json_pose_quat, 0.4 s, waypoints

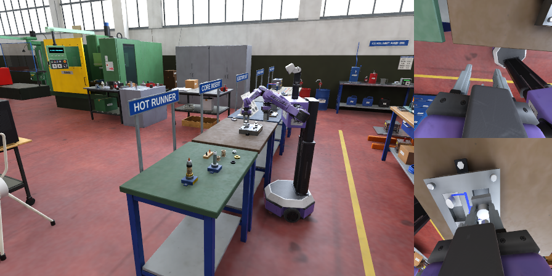R 501 -14 112, -1 0 -100, 97 -26 0, 27. L 350 334 231, 0 0 -100, -41 -91 0, 50. Base. Camera 631 2432 763, 10 -94 -32, -99 -11 0
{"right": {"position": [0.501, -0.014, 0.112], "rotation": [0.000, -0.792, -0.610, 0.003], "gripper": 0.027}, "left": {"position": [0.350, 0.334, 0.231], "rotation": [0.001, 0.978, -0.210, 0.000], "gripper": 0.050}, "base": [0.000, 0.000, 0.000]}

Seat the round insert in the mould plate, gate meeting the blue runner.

{"right": {"position": [0.500, -0.010, 0.093], "rotation": [0.001, -0.806, -0.592, 0.002], "gripper": 0.000}, "left": {"position": [0.349, 0.333, 0.231], "rotation": [0.000, 0.978, -0.211, 0.001]}, "base": [0.000, 0.000, 0.001]}
